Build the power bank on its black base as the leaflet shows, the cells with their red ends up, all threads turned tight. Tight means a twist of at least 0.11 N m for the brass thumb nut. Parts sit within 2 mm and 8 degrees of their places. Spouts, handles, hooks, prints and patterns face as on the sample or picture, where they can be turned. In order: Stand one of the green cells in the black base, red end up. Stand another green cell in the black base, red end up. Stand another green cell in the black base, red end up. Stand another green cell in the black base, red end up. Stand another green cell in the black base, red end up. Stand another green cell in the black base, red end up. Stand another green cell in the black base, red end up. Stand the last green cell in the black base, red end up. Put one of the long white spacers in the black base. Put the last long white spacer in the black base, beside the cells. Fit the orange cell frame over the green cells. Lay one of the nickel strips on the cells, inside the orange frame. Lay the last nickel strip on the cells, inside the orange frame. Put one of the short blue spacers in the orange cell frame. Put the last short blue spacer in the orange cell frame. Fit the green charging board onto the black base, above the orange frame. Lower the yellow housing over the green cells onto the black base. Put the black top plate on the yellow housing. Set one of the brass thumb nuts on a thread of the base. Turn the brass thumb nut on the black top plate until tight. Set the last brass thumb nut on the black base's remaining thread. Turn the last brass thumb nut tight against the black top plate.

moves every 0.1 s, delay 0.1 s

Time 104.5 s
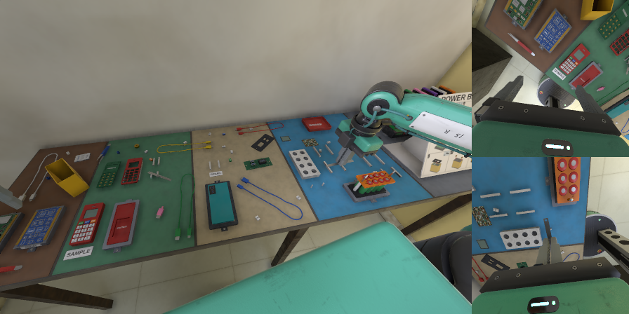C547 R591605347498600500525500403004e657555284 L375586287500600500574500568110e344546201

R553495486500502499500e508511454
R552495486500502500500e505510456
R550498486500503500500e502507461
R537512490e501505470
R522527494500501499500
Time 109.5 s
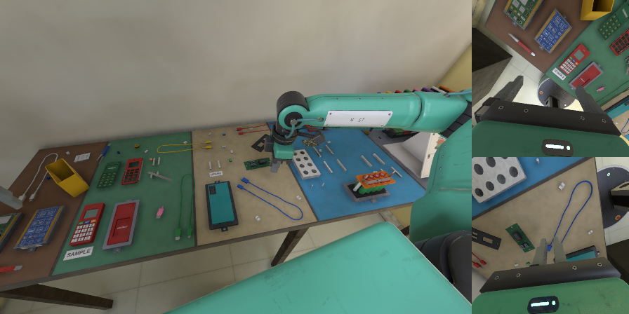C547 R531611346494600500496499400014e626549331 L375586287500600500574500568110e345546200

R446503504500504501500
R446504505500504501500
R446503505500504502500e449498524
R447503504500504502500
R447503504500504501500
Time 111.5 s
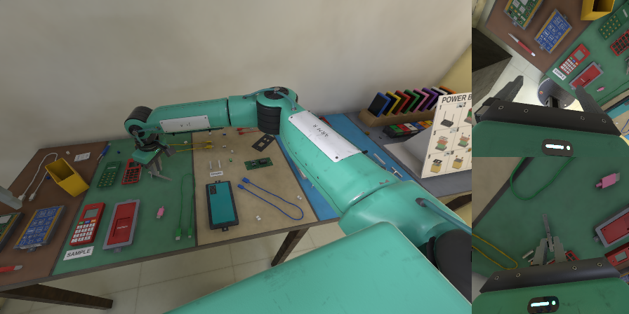C547 R431628354488599499471495405014e530559349 L375586287500600500574500568110e345546200

hold
hold
hold
R502499500
R503499500
hold
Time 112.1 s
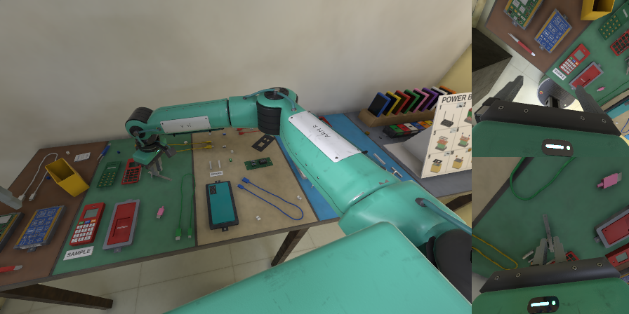C547 R431628355488599499471495405014e530559350 L375586287500600500574500568110e345546200

hold
hold
R501507500499500502500
R500514501498500503500
R501514501
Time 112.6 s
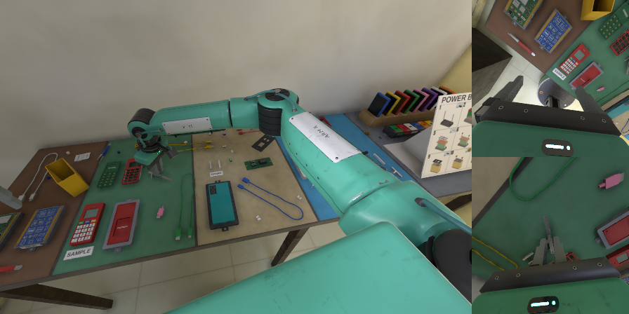C547 R431630355486599498471494405014e531560350 L375586287500600500574499568110e345546200

R501509500
hold
R501501499
R501499500500500500496
hold
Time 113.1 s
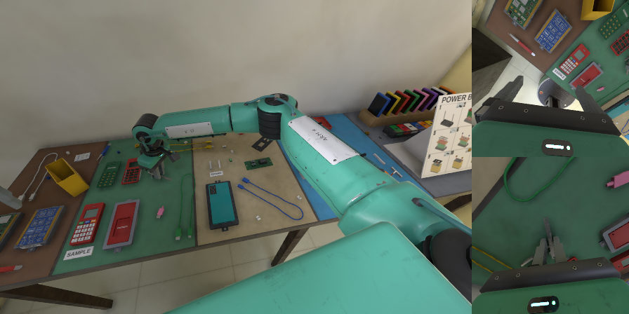C547 R431634355486599497471493405014e531564350 L375586287500600500574499568110e345546200

R501499499500500501496
R501499499500500501497
hold
R501499500500500500497
hold
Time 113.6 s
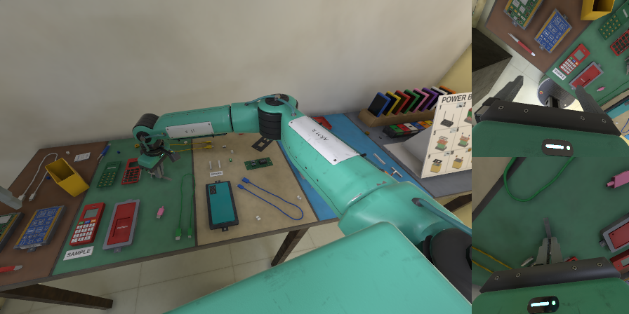C547 R431634355485599497471492405005e531564350 L375586287500600500574500568110e345546200

hold
R502499499
R502500499
hold
R501501500500500500505
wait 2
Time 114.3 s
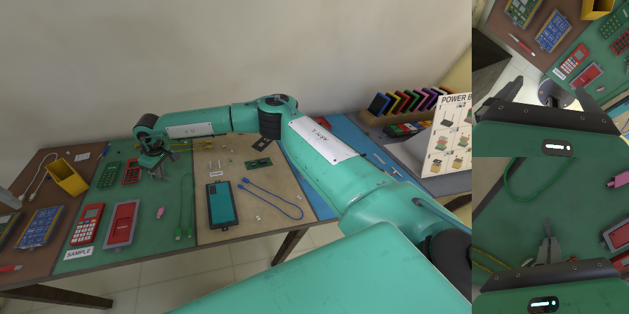C547 R431634355485599497471492405004e531564350 L375586287500600500574499568110e345546200

hold
R501490499
R502478499
R506464499
R514457498501499500500
R530467497501498499500
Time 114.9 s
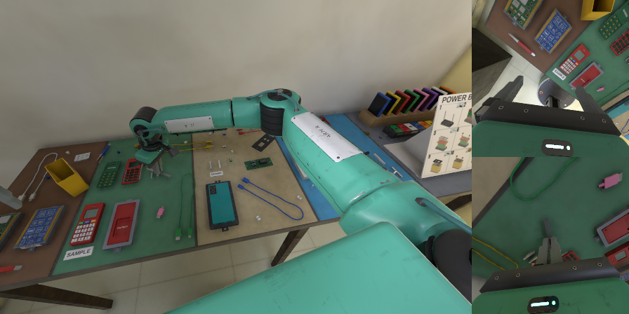C547 R432626355485599497471493405004e533559350 L375586287501600500574500568110e345546200

R546482497500497499500
R554491497500496499500
R556494496500496499500
R555495495500496498500
R555495495500496498500e548492500
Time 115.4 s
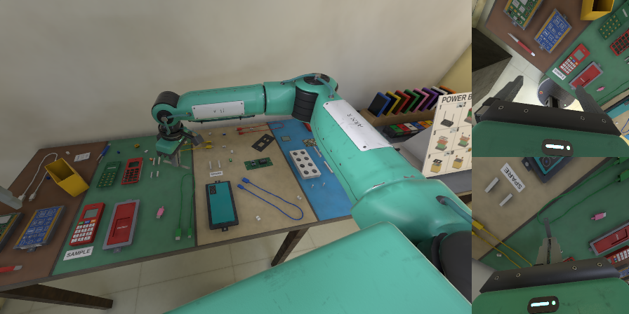C547 R454616354486599498476494403004e555553355 L375586287500600500574500568110e345546200

R555495496501495498500
R555496496501495499500
R555496496500496499500
R556495496500496498500
R555495495500496498500
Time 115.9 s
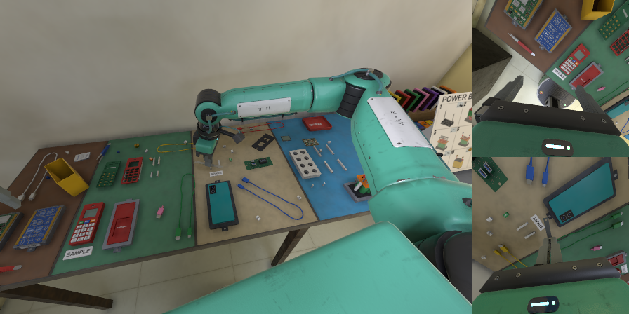C547 R483613352488599498484496401004e582549353 L375585287500600500574499568110e345546200

R555496495500496499500
R555496496500496499500e550497479
R555495496500496498500
R554495496501496498500
R554495496501496498500
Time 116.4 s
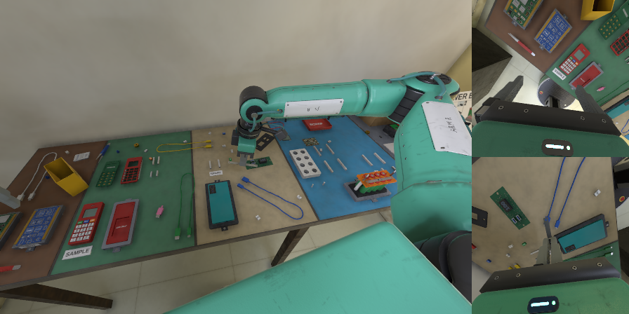C547 R512610350491600498491498400004e609548343 L375584287500600500574500568110e345546200

R554495496500496499500
R554495496500496499500e543501464
R554495496500496498500e541501462
R554495495501496498500e538502459
R554496496501496499500e536503455
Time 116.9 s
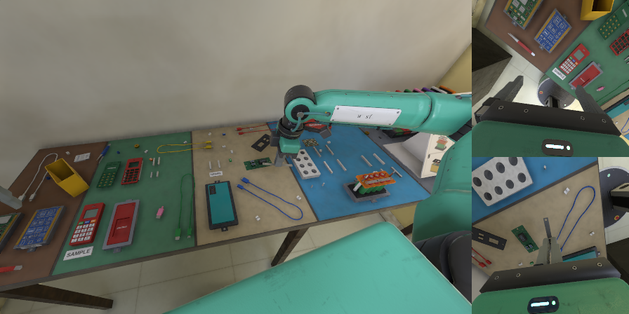C547 R541609349493600499499499400004e634550324 L375586287500600500574499568110e345546200

R553495496500496499500
R553495496500496498500
R554495496500496498500
R554495496501496499500
R553495496501496499500
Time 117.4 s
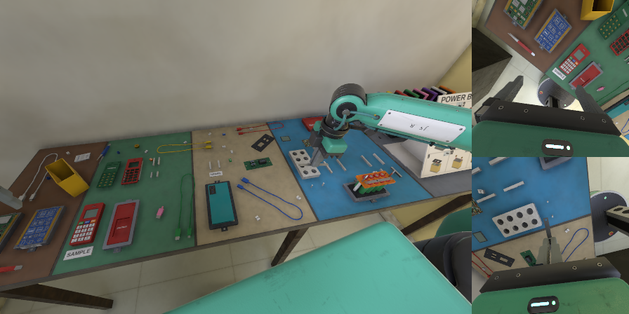C547 R570606347495600499506500400004e652553298 L375586287500600500574500568110e344546200

R553495495500496498500
R553495496500496498500
R553495496500496498500e509510460
R553495496501496498500
R553496496501496499500
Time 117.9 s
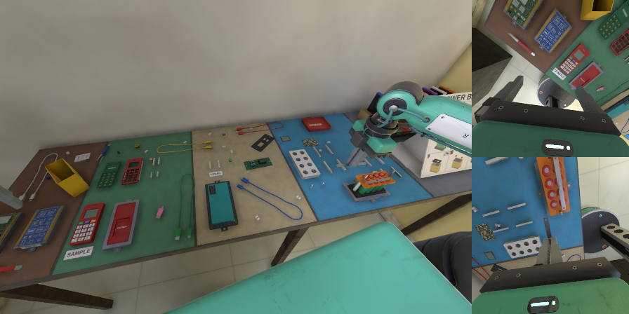C547 R599604345497600500514500401004e660557274 L375586287500600500574500568110e344546201

R551500496500496499500
R537514497
R520527499500499499500e501502488
R508527499
R501519500
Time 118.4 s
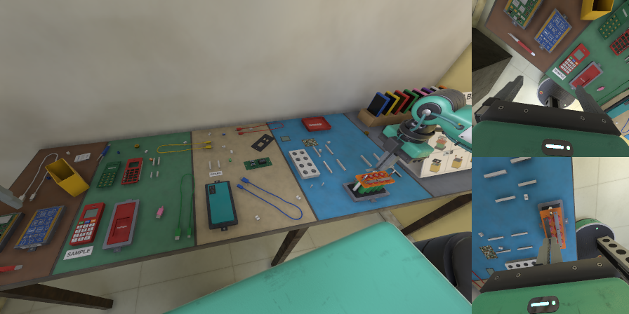C547 R621609344499600500519500402004e661559260 L375586287500600500574500568110e344546201

R499510499
hold
hold
hold
hold
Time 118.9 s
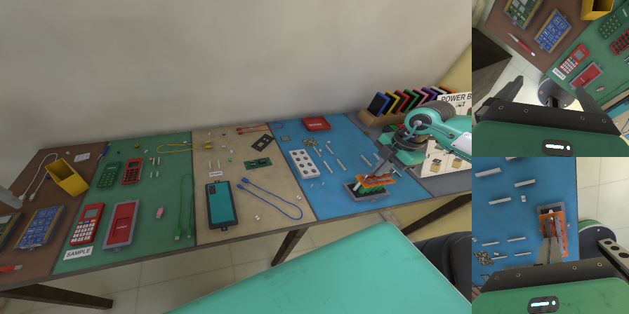C547 R621615344499600500519500402004e661559259 L375585287500600500574500568110e344546201

hold
R499499499
R498499498
hold
R500499499
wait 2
R500502499501499499500
R499504499
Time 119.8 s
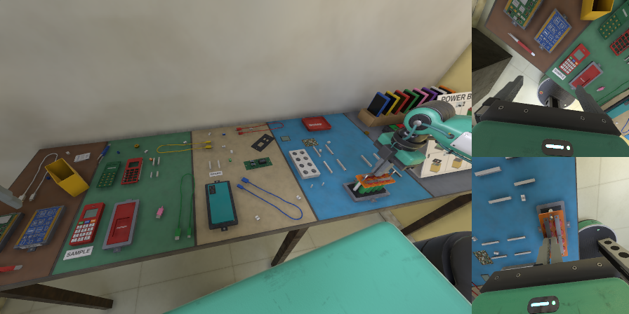C547 R621615344499600500519500402004e661559259 L375585287500600500574500568110e344546201

R499504499
R500503499
R500502499
hold
hold
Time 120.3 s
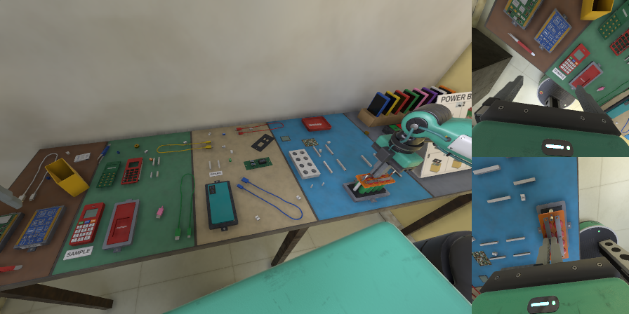C547 R620617344500600501520501402004e661558259 L375586287500600500574500568110e344546201

R500500499500500500510 L500489499
R500498499500500500507 L499480501500499500500
R501488499 L493482510500495500500
R498477499 L484491521500490500460
R484470502e499501513 L477506530500486500460
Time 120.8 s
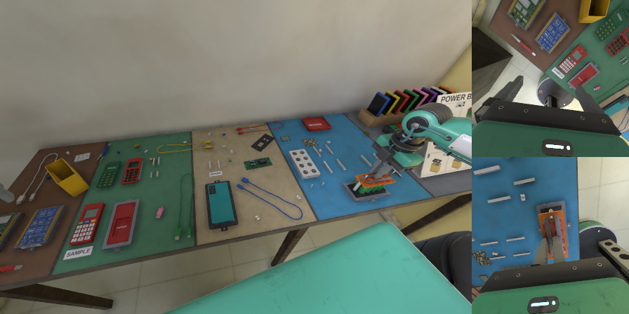C547 R620615344500600501520501402011e661558259 L373580289500600500571500570110e344545203

R469469503e498500524 L473519535500484500460
R458472504e497497532 L471525537500483500460
R452476505e494495540 L471525537500483501460
R450479505 L472525537501483501479
R450479505 L472525537501482501500
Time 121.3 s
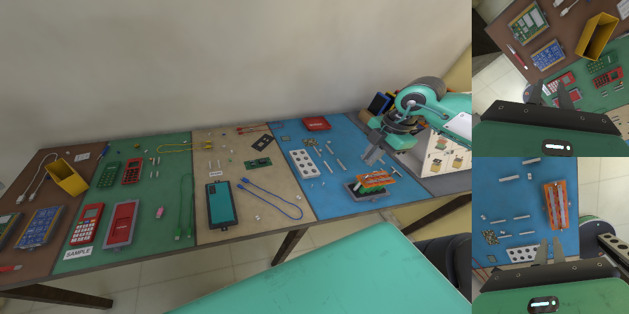C547 R603600346500600501520501402011e660557272 L359588307500600499549501587022e344543217

R450479505500500500500 L472526537501482501500e504500534
R450479505 L472525537501483500500
R450479505 L471524537501483500500
R451479504 L472525537500483501500
R453480504499500500500 L472524537500483501500
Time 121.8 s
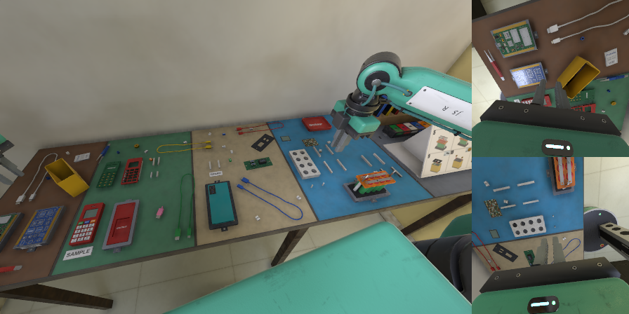C547 R576589349500600501520501402011e652552297 L344602327501600499518500598020e346544235

R457485504e473484542 L472524537501483501500
R471497503 L472526537501483501500
R486506501 L474528534501484501500
R496508499 L482531526501487501500
R500503499 L489533517501492501500
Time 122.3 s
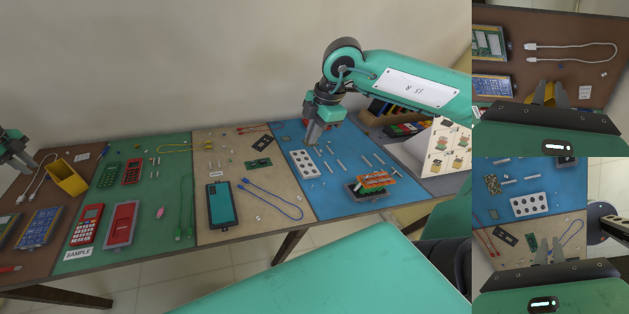C547 R558585351501600500520500402011e642546314 L329617347500600499487501599020e355551258

L494529507501496501500
L497521501
L499510499
hold
hold
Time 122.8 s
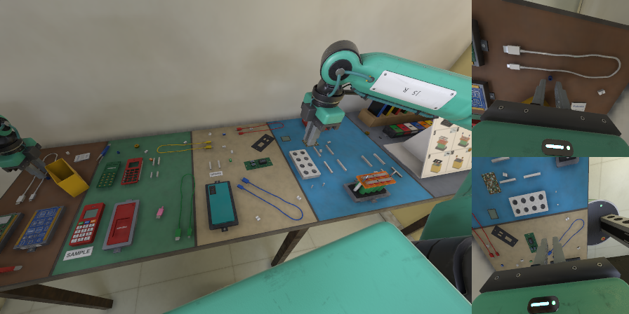C547 R557586351500600500520500402011e642547314 L326630352500600500479500598020e359558266

hold
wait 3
L500499498
hold
hold
hold
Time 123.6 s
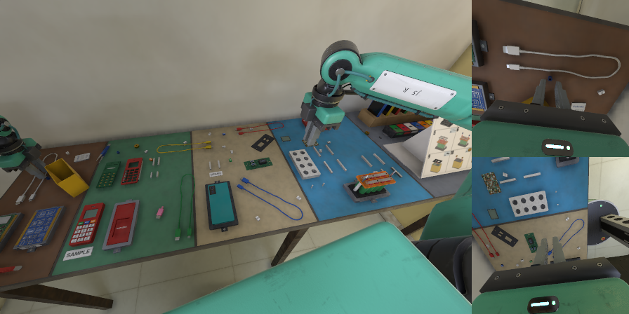C547 R557586351500600500520500402011e642547314 L325630352499600500479500598020e359558266

L498506498
L497513497500500499500
L498514497
L499510498
hold
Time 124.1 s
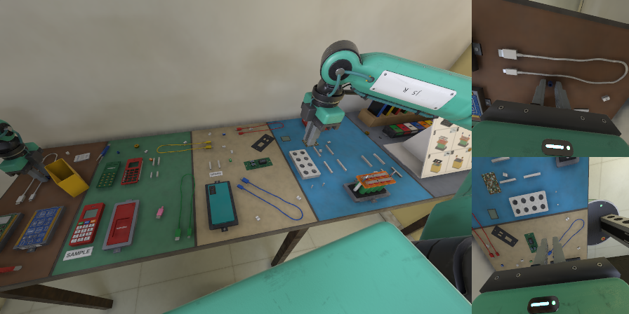C547 R557586351500600500520500402011e642547314 L325635351501600500480500598020e360561267

hold
L501499499500500500480
hold
hold
L500499498
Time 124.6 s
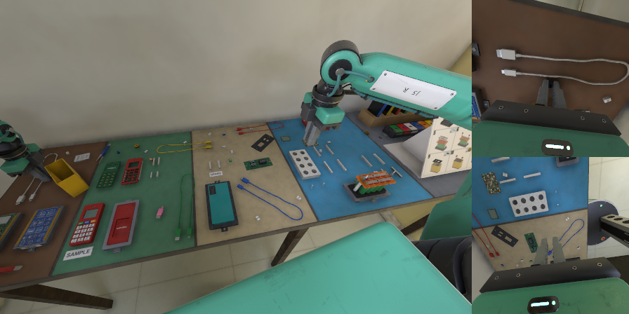C547 R557586351500600500520500402011e642547314 L324635351501600500480501598009e360561267

hold
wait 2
L500488499
L501475499
L502460499
Re498500502 L505452498500501500500e497475497
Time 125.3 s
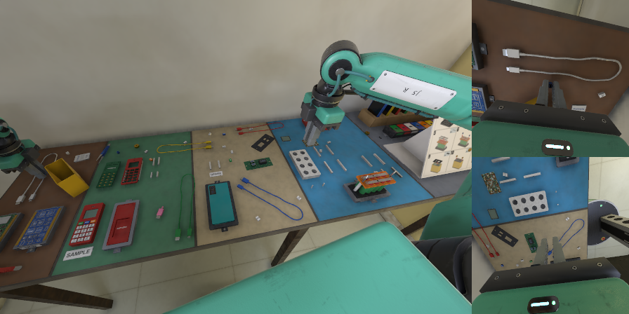C547 R557586351500600500520500402011e642547314 L325629351500600500479500598009e359559266

L518453496500506500500
L533462494500511500500
L546476493500515500500
L552487492500517500500
L555493491499518500500
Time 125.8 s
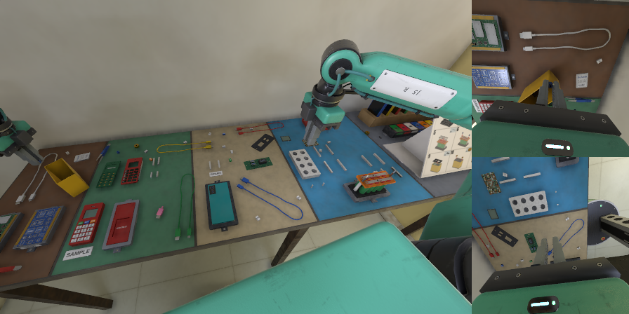C547 R557586351500600500520500402011e642546314 L340610349499600500497500600009e354547258

L556494491499518499500
L556494491500518499500
L555493491500518499500
L556493492500518499500e503495506
L556493492500518499500e505493510
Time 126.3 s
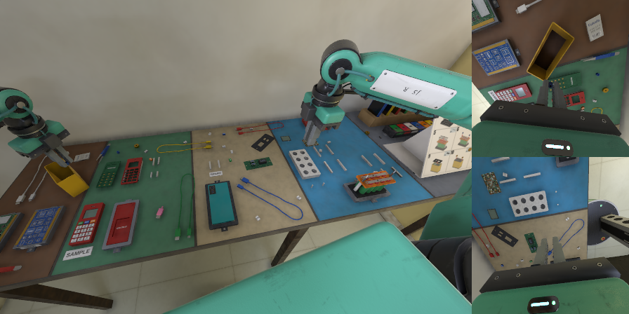C547 R557586351500600500520500402011e642546314 L369606345500600500530500595009e352545253

L556493492500518500500
L555493491500518500500
L555493491499518499500
L555493491499518499500
L554494491500518499500e512495520
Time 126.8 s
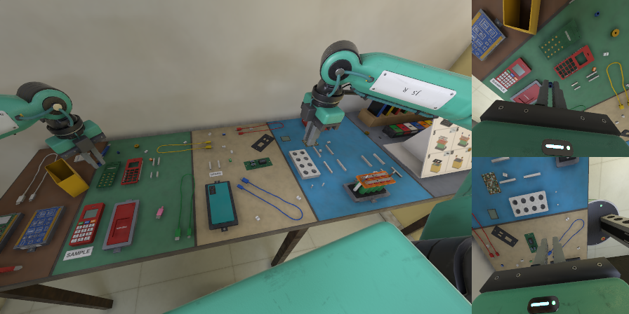C547 R557586351500600500520500402011e641546314 L399603341500600499560501580009e355542258

L554493491500518500500e514494522
L555493491500518500500e516494524
L555493492500518499500e519493526
L555493491500518499500e520495526
L554493491500518500500e523496528
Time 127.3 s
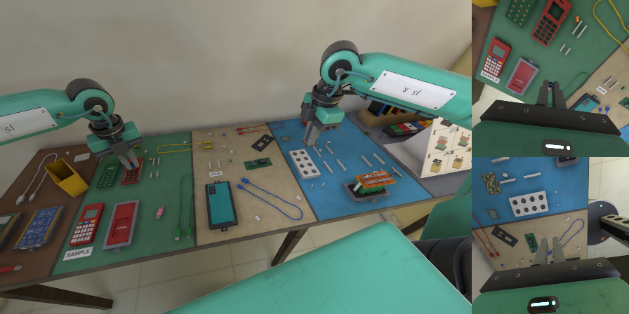C547 R557586351500600500520500402011e641546314 L428600337500600500583501556009e363538270

L554493491500518500500e525497529
L554493491500517499500e528495529
L551495491500517499500
L545498492500515499500
L530505494500510500500
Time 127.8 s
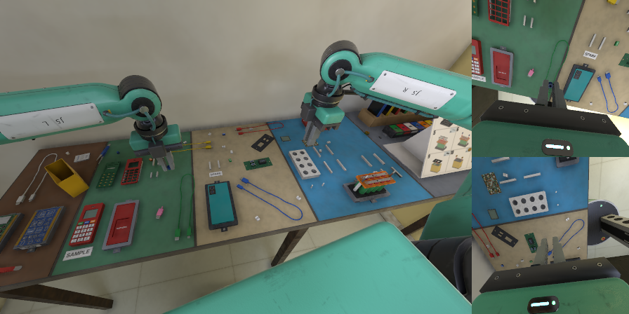C547 R557586351500600500520500402011e641546314 L457597333500600500597501526009e376535285

L514511497500505500500
L503509498
hold
hold
hold
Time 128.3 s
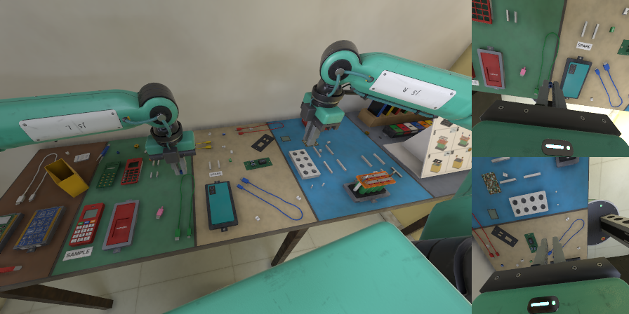C547 R557586351500600500520500402011e641546314 L463600332500600499598500519009e381537290

B500499499
B501494492
B502484480
L502499500 B503472465
B503461452
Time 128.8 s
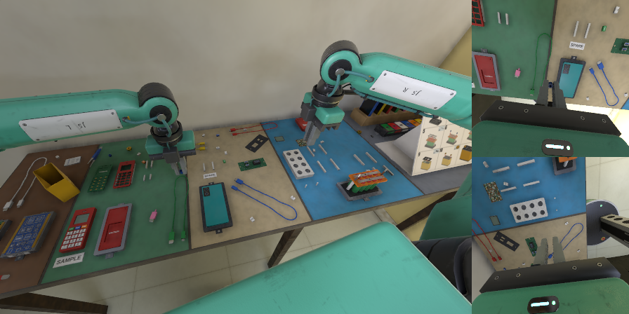C547 R558586351501600500520500402011e641546316 L463600333500600500598500519009e381537288

B504453441
B504447433
B504444428
B504442426
B504444427
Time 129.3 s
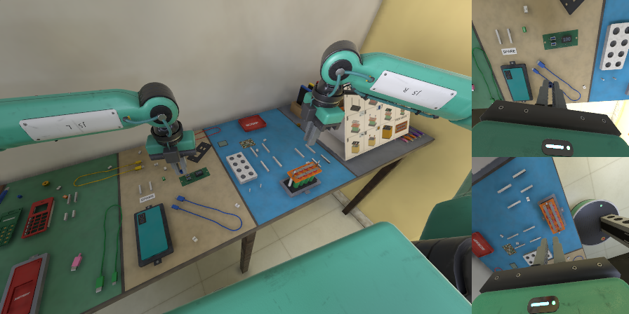C547 R557586351500600500520500402011e636546316 L463600332500600499598501519009e377537284

B504448433
B503454441
B503462452
L497499498501500499500 B503472464
B502484479
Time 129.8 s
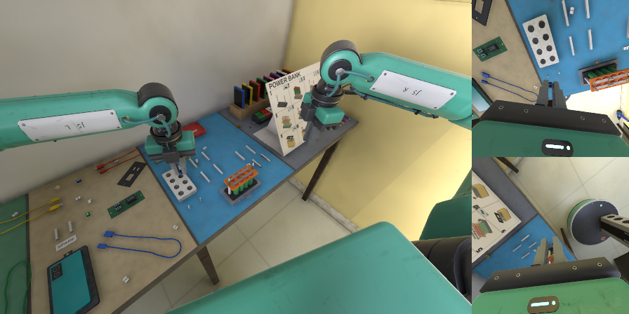C547 R556586350500600500520500402011e637546315 L462600332499600499598501519009e378537287

L497500498
hold
hold
hold
hold
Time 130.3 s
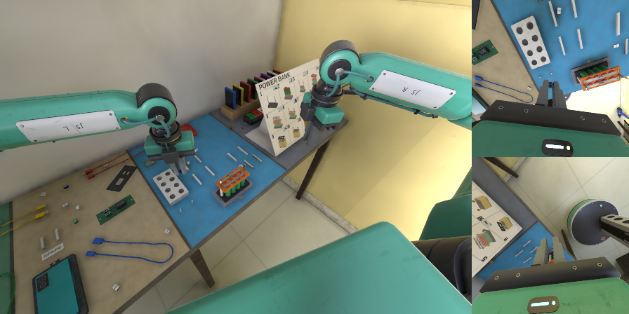C547 R557586351500600500520500402011e642546315 L463600332500600500598500519009e381537289

hold
hold
hold
R499488498 L499489499
R503478500 L502479500
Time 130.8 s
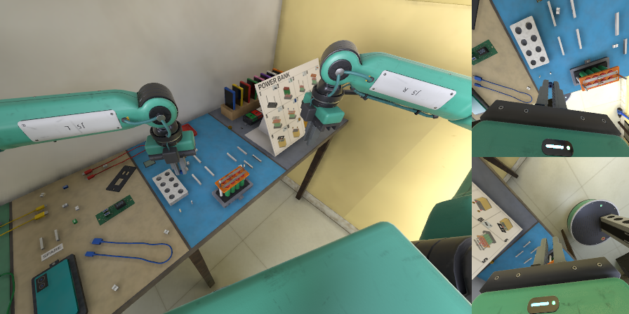C547 R557586351500600500520500402011e641546314 L463600332500600500598500519009e381537289

R515479505 L514476503
R527488509 L528482508
R536501513 L540493513
R537512513 L547504516
R525516509 L549509517e547503526
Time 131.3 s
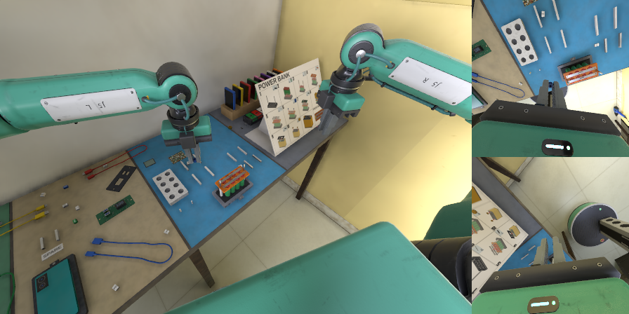C547 R569581356500600500520500402011e645547309 L476592337500600499598500519009e390533295

R511515503 L549510516
R502508500 L548509516
L547510516
L544513514500499500500
L536517512
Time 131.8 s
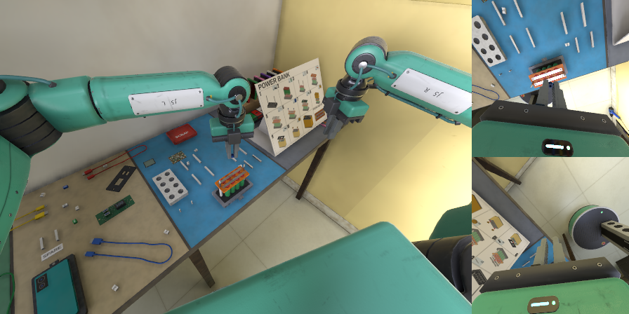C547 R574586358500600500520500402011e648550304 L502598347500600499598501519009e416536307

L521518507
L507516502
L499509499
hold
hold
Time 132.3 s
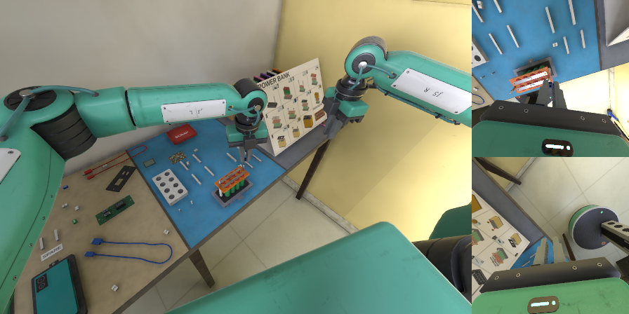C547 R574586357500600500520500402011e648550304 L510606350500600499598501520009e427541311

hold
hold
hold
hold
L498499498
hold
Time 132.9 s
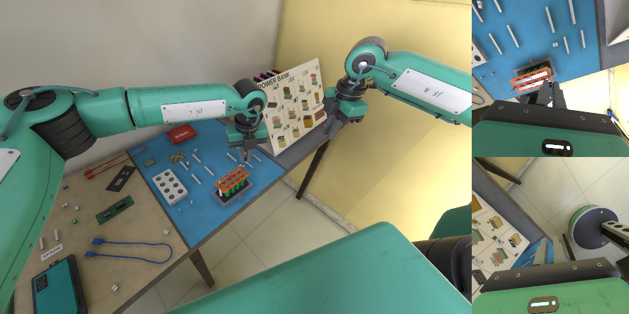C547 R574586358500600500520500402011e648550304 L510605350500600499598501520009e426541311

hold
hold
L499501498500500499500
L498504497
L497507497
L498509498
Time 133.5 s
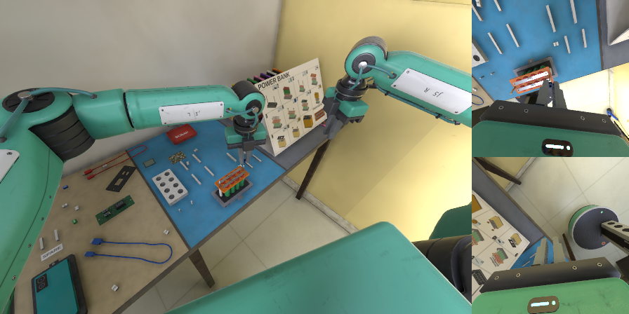C547 R574586358500600500520500402011e648550304 L509607349500600499598500520009e425542310

L500508499
L500506499
L499503498
hold
hold
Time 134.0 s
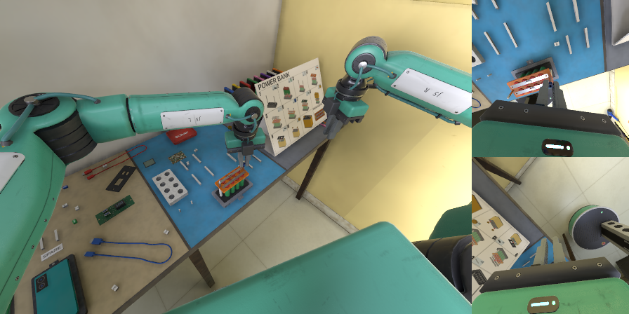C547 R574586358500600500520500402011e648550304 L509611349500600499598500520009e425544311

hold
L500502499
L500505499
L500505499
L500502500
L499500499
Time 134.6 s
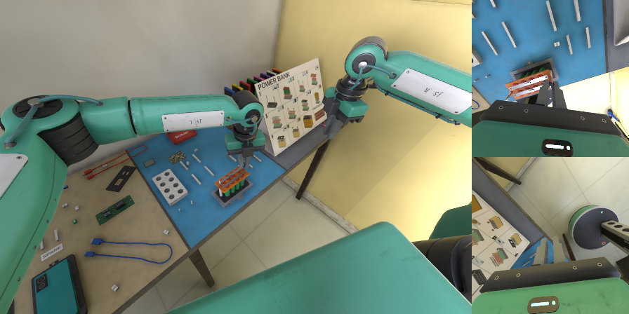C547 R574586358500600500520500402011e648550304 L509613349500600499598500520009e425545311

L498499498
L499499499
L500499500
L500499498
hold
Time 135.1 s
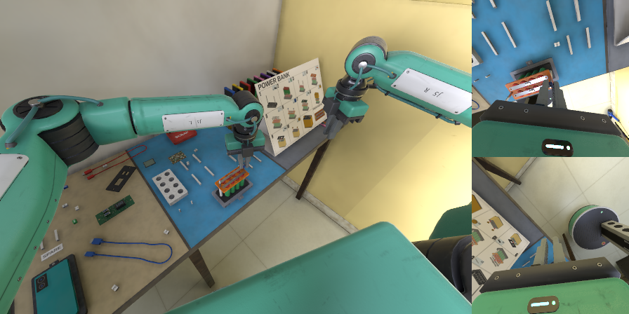C547 R574586358500600500520500402011e648550304 L509613349500600499598500520009e425545311

L499500499
L498500500
L500499499
L501499498
L500500498
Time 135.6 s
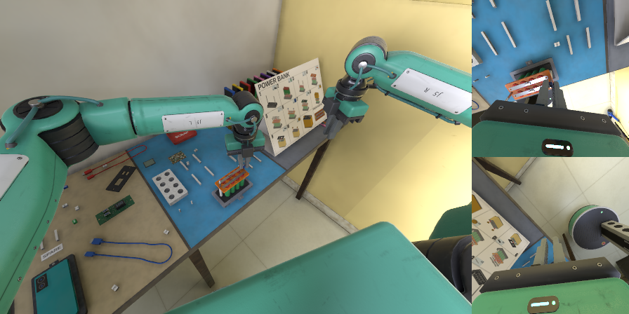C547 R574586358500600500520500402011e648550304 L509613349500600499598500520009e425545311

hold
L499500499
hold
L499499499
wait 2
L500503499
L500507499
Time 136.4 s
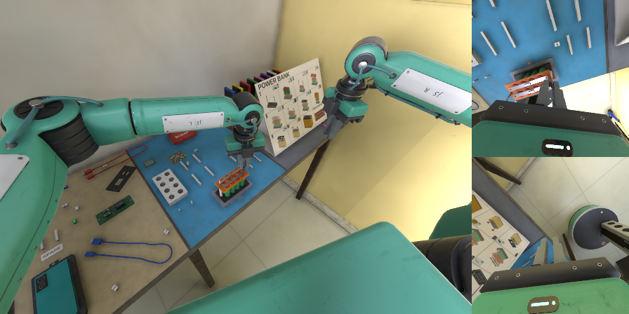C547 R574586358500600500520500402011e648550304 L509613349500600499598500520009e425545311

L500507499
L499504499
L499502499
hold
hold
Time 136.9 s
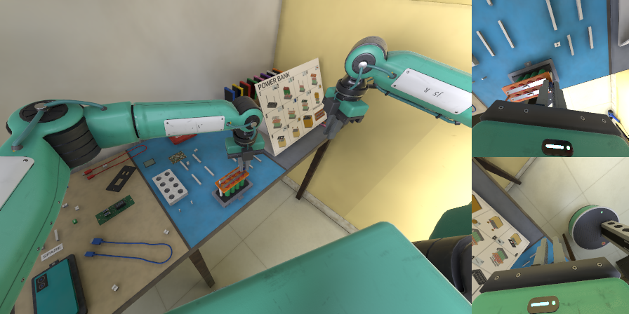C547 R574586358500600500520500402011e648550304 L509616349500600499598500520009e426547311

hold
L500499499500500500510
L500499499500500500508
hold
L499499498
L499494498
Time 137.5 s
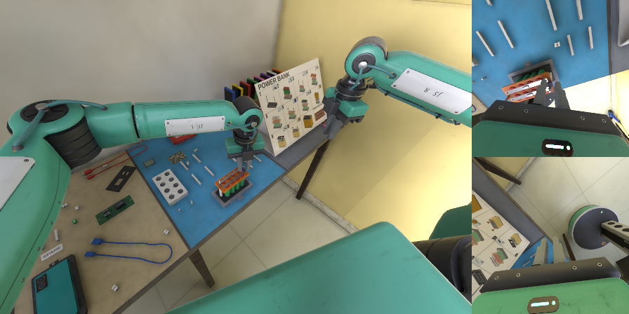C547 R574586358500600500520500402011e648550304 L509616349500600499598500520017e426547311

L499485499
L499475499
L499469499
L489472495500498500500
L472480489500495500500e472486492
